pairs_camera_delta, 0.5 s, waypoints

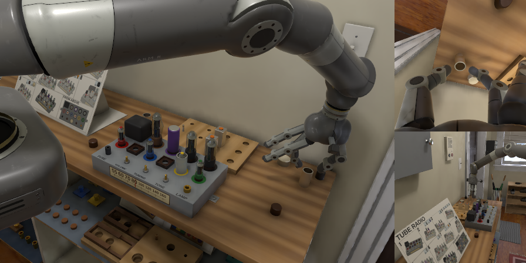R 318 90 915, -10 77 64, -97 -21 10, 39, tips 0 -32 176, 30 125 157, 0 30 178, -30 124 157. Base. Camera 610, 7 -85 -52

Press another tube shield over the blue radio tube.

position x=-2 y=+21 z=+15 rotation rx=+0.0 ry=+0.0 rz=+0.1 grip=+1 thumb thumb_x=+0 thumb_y=+0 thumb_z=+0 index index_x=+0 index_y=+0 index_z=+0 middle middle_x=+0 middle_y=+1 middle_z=+0 ring ring_x=+0 ring_y=-1 ring_z=+1 | base forward=+0 left=+0 turn_left=+0.0
